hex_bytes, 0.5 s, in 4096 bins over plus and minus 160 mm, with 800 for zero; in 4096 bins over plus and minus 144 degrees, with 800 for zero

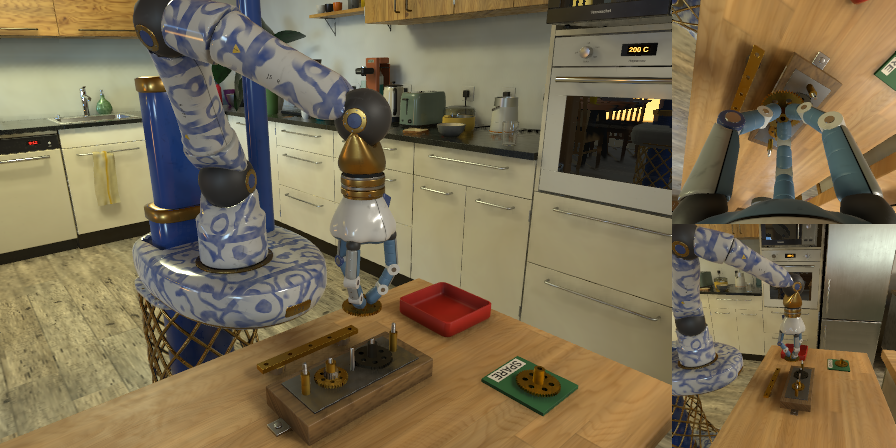R 32 321 647, 0 100 -1, 61 0 -79, 9, tips 0 -13 146, 9 5 146, -12 7 146. Base. Camera 1288, -1 31 95, 100 2 0

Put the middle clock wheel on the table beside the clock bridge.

B9B537A07800800800FFF800800800800800800800800800800800800
